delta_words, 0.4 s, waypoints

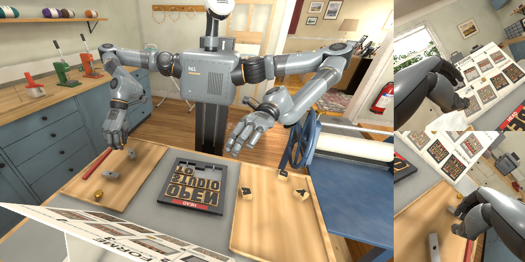R -285 426 547, 0 100 0, -21 0 -98, 18, tips 17 30 123, 25 64 125, 6 64 125, -13 40 67. L 109 302 370, -46 79 -40, 42 59 69, 39, tips 17 -19 123, 26 -75 125, 6 -74 124, -13 -40 66. Base. Camera 538, 1 55 84, 100 -2 0

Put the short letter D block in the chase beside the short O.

R right 0t500500500i500500500m500500499r500500500 L right 126 down 65 away 45 tipaway 9 cw 3 tipright 15 close 1t500500500i500500500m500500500r500500500 B500500500
